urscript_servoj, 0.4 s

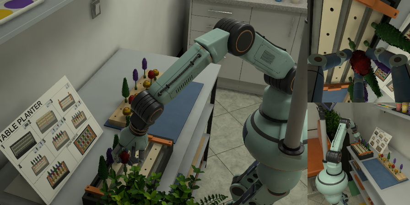R joints -53 43 73 -25 51 76, 450 486 163, 33 0 -94, 93 -17 33, 27, tips 0 -21 146, 19 11 146, -19 11 146. Torso joints 309. Base. Camera 80 1215 981, 28 -76 -59, -94 -34 0
servoj([-0.9213, 0.7553, 1.2757, -0.4403, 0.8906, 1.3313])
rq_move(206)
set_thumb([0.000, -0.021, 0.146])
set_index([0.019, 0.011, 0.146])
set_middle([-0.019, 0.011, 0.146])
set_torso([0.309])
set_base([0.000, 0.000, 0.0000])

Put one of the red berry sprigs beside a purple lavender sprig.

servoj([-0.9110, 0.7588, 1.2984, -0.4412, 0.8565, 1.3347])
rq_move(232)
set_thumb([0.000, -0.012, 0.143])
set_index([0.009, 0.005, 0.142])
set_middle([-0.008, 0.004, 0.141])
set_base([0.000, 0.000, -0.0001])
